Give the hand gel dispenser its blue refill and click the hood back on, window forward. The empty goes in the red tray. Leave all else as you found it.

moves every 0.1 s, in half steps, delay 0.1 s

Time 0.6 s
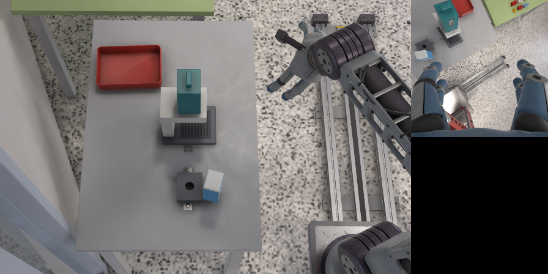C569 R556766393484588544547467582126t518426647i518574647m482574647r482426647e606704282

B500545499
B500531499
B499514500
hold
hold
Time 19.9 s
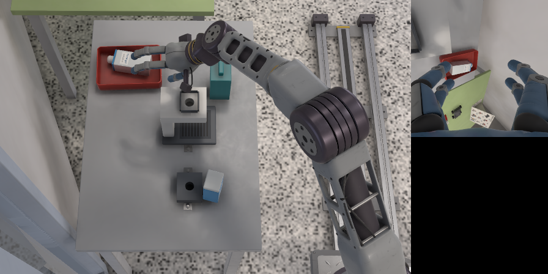C569 R479823423433572517427432495100t518442647i518558647m482558647r482442647e562730342

R549484395432572520500
R549494395432572520500
R552500394432572520500
R552510394432570520500
R551518396432570520500
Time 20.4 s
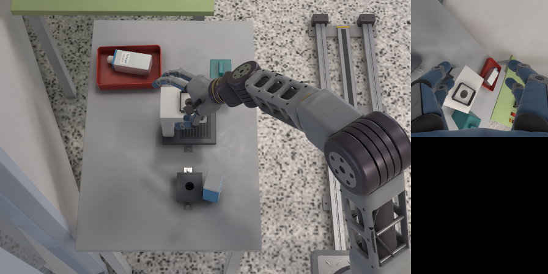C569 R491820396431569520463442572100t518442647i518558647m482558647r482442647e572715322

R550532393434568521500
R551542391436562520500
R549554399449550516500
R547558416464536512500
R538558436480520506500
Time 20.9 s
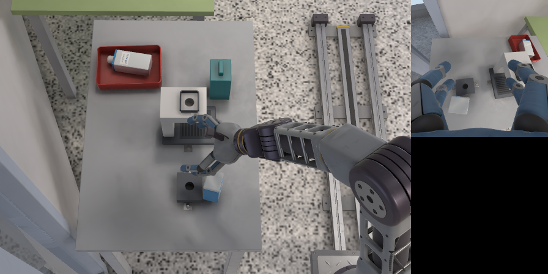C569 R504828370429567521520489598100t518442647i518558647m482558647r482442647e578709310

R529552456490508502500
R514536478496502500500
hold
R500502500
hold
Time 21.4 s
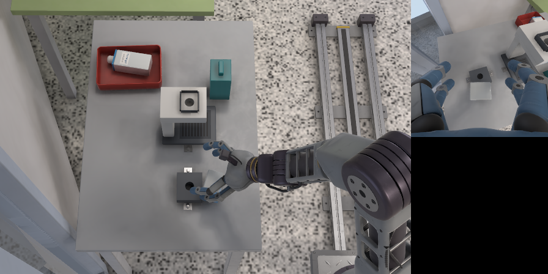C569 R509838360429567522529500596100t518442647i518558647m482558647r482442647e576710313

hold
R505524498500500496500t500504500i500497500m500498500r500503500
R512550497498500490500t500507500i500494500m500494500r500506500
R518572495497500488500t500510500i500491500m500491500r500510500
R520572496497502488500t500509500i500489500m500489500r500511500
R517568497497502488500t500506500i500489500m500489500r500511500
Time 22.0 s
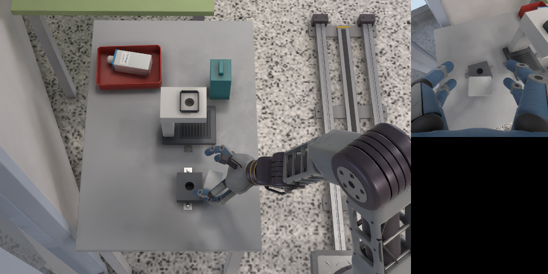C569 R512847359432571521529500596087t518449647i518552647m482553647r482448647e572713319

R513556495496500489500t500504500i500488500m500489500r500511500
R511540496497500492500t500504500i500489500m500489500r500511500
R507524499t500506500i500488500m500489500r500512500
R503512499t500507500i500488500m500488500r500512500
R500506500t500509500i500488500m500488500r500512500
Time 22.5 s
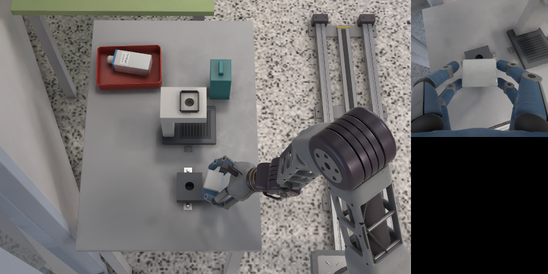C569 R515859358438576519530500595061t518458647i518535647m482536647r482465647e566720328

Rt500510500i500501500m500500499r500500499
Rt500511500r500500499
R500502500t500507498i500485496m500485496r500514497
Rt500520493i500459484m500460485r500535487
Rt500534485i500444468m500444470r500551473
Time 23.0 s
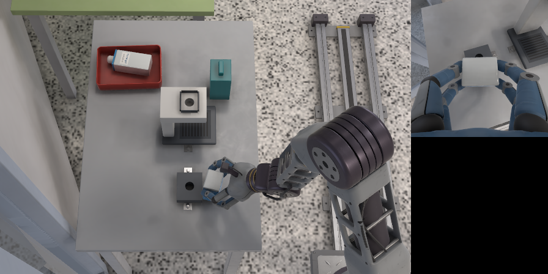C569 R515860358438576519530500595048t518469647i518533647m482533646r482469646e565720328

R500488500t500540481i500443464m500444465r500556466
R500464500i500445465m500445466
R498432504501498498500
R497406512
R491394525500494500500t500539482
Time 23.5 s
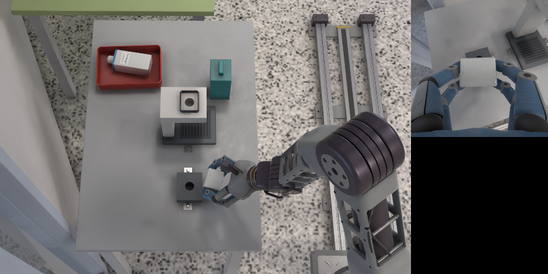C569 R515854358439577519529500596044t519468646i518529646m482529646r482469646e569716322

R488394541499490502500
R484400556500488500500
R482404571500486500500
R477412580500484500500
R478420589500484500500
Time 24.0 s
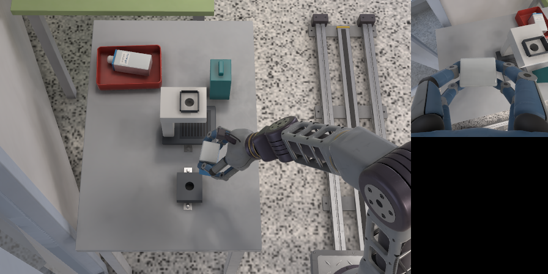C569 R512828369437576514522499598044t519468646i518529646m482529646r482469646e581708308

R475432596500484500500
R471442603500484500500
R470456607500486500500
R470470605502488501500
R473490595502492501500
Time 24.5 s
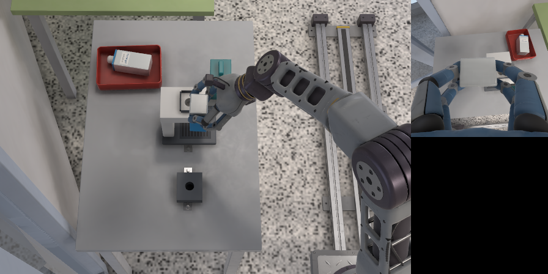C569 R505812393436577505508500600044t519468646i518529646m482529646r482469646e579712319

R477508575
R484514550
R493508525
hold
hold
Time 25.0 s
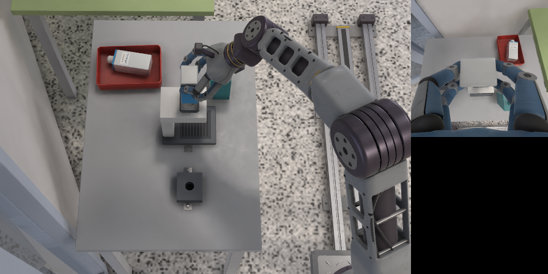C569 R501812410436577503504499600044t519468646i518529646m482529646r482469646e575719332

hold
R500518500499498502500
R501536503497498501500
R500546504497498501500
R499540502
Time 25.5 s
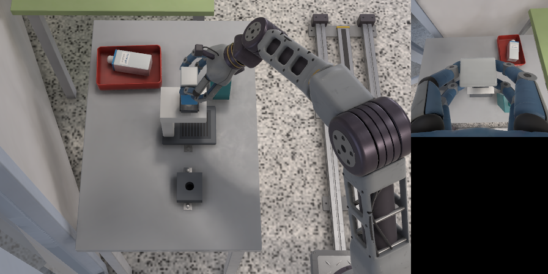C569 R501816410435576502503500600044t519468646i518529646m482529646r482469646e574720334

R500536500
R501530498
R501524498
R500518500
R500512500
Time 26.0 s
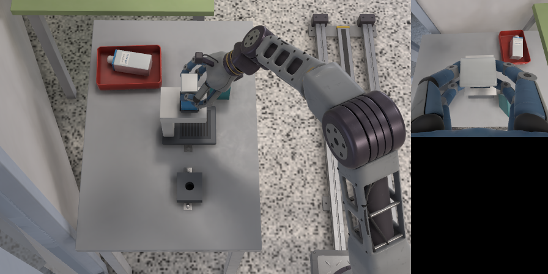C569 R501824410435576502503500600044t519468646i518529646m482529646r482469646e572723338

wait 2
R500504500t500531489i500455478m500455479r500546479
R500502500t500511498i500483496m500483496r500518496
Rt500499500i500500501m500500501r500500501
hold
Ri500500499m500500499r500500499
Rt500500499i500500499m500500499r500500499
Rt500498499i500502499m500502499r500499499
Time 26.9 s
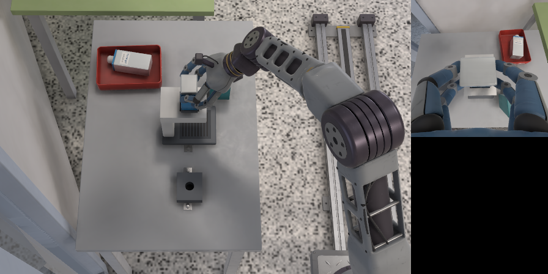C569 R501825411435576502503500600049t519466646i518531647m482532647r482466647e572724338

Rt500494500i500508500m500508500r500494500
Rt500492501i500511500m500510500r500492500
Rt500495501i500508501m500507501r500495501
R500498500t500500501i500502500m500502500r500499500
R504478500t500499500i500502500m500503500r500498500
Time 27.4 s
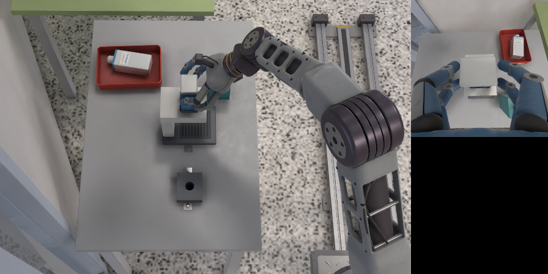C569 R501825410435576502503500600067t519458647i518541647m482541646r482459646e572724338

R509454500t500495500i500505500m500506500r500494500
R516436503t500491500i500509500m500509500r500491500
R521436507t500489500i500511500m500511500r500489500
R532452521t500489500i500512500m500511500r500489500
R541474531t500489500i500512500m500511500r500488500
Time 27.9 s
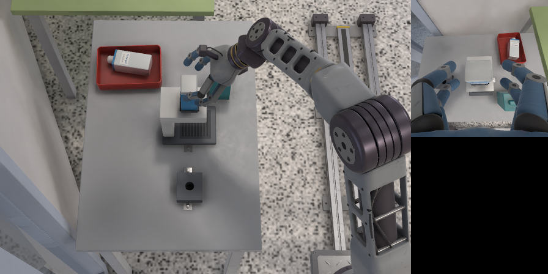C569 R504815411435576502503500600083t519450647i518549647m482549647r482451647e575720334

R552510545499500502500t500489500i500511500m500511500r500488500
R559534555t500491500i500509500m500510500r500490500
R563556561498502504500
R561564560
R557574558501500503500
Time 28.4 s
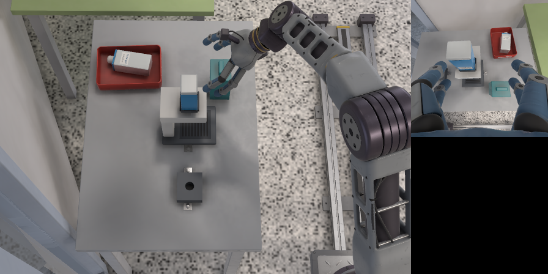C569 R517817422434575502503500600115t519434647i518565647m482566647r482434647e580724342

R552576556503500503500
R547574552
R541570545501502503500
R532562536
R521552527
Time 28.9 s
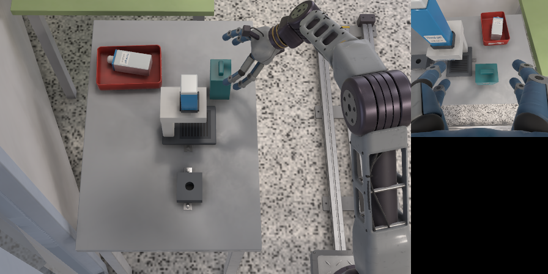C569 R530835435432573502503500600116t519434647i518566647m482566647r482434647e585737357

R509532515
R502514505
hold
R500500500
hold
R496510500t500503500i500498500m500498500r500503500
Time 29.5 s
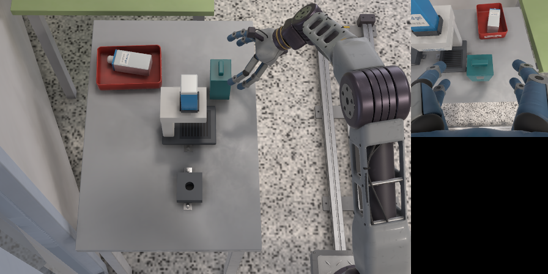C569 R532843439432573503504500600116t519434647i518566647m482566647r482434647e586742361

R484532502t500507500i500494500m500494500r500507500
R475554502t500510500i500491500m500491500r500509500
R469568501t500509500i500490500m500490500r500510500
R470566500t500507500i500490500m500489500r500511500
R471560500t500505500i500489500m500489500r500511500
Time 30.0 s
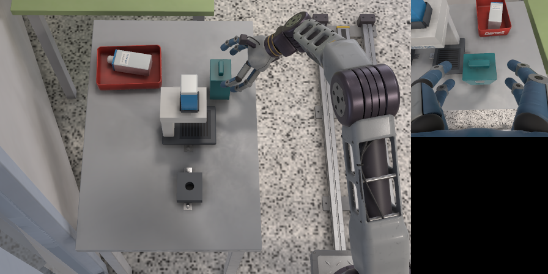C569 R527854440432573503504500600094t519445647i518555647m482556647r482445647e583747365

R478546499t500505500i500489500m500489500r500511500
R487532501t500506500i500489500m500489500r500511500
R493518501t500507500i500489500m500489500r500511500
R497510501t500508500i500489500m500489500r500512500
Rt500508500i500500499m500500499r500499500
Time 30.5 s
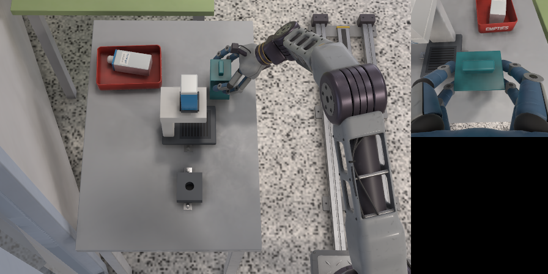C569 R523863440432573503504500600070t519454647i518540647m482540647r482459647e580754369

Rt500508500m500501500r500499500
Rt500504499i500491499m500491499r500509499
R498502499t500520496i500465491m500465491r500533492
Rt500535489i500446477m500446477r500552479
R500498500t500542484i500441470m500441470r500559471
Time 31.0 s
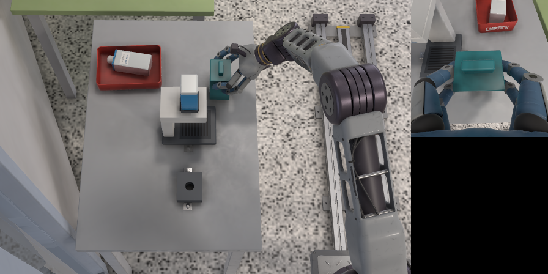C569 R523863440432573503504500600062t519460647i518538646m482538646r482460646e579754369

R500480500i500443471m500443471
R500456500
R500426500t499541485r500558472
R500406500i500442471
R498390499
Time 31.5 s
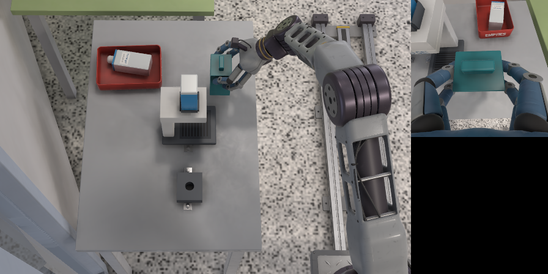C569 R523853440432573503504500600061t519461646i518538646m482538646r482461646e580749366

R497386497
R496384494
R494384493
R492384490
R490386487
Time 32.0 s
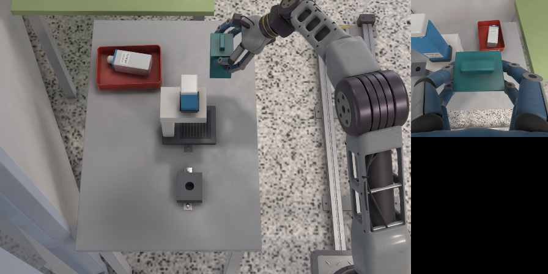C569 R522824438432573503504500600061t518461646i518538646m482538646r482461646e582736355

R487386481
R481388478
R475392469
R470402458
R460420443500498500500
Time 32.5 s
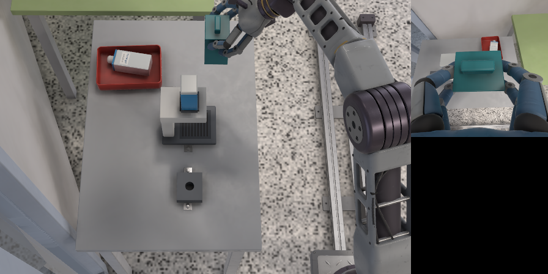C569 R517796432432573503504500600061t518461646i518538646m482538646r482461646e582725344

R450442430
R443476422
R445502423
R453524438
R466530454
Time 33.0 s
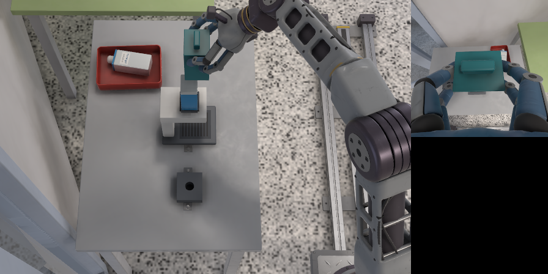C569 R504788415432573503503500600061t518461646i518538646m482538646r482461646e580716329

R481524474
hold
R501502498
hold
hold
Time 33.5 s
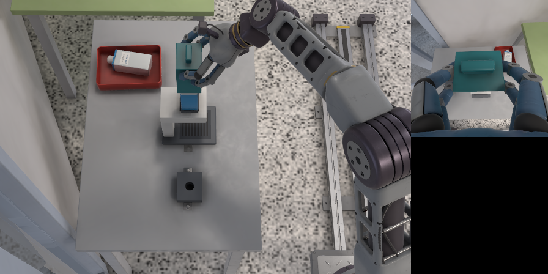C569 R501792410432573503503500600061t518461646i518538646m482538646r482461646e578715326

hold
R499520502
R497542501499500502500
R497564501
R500572500
R500582500
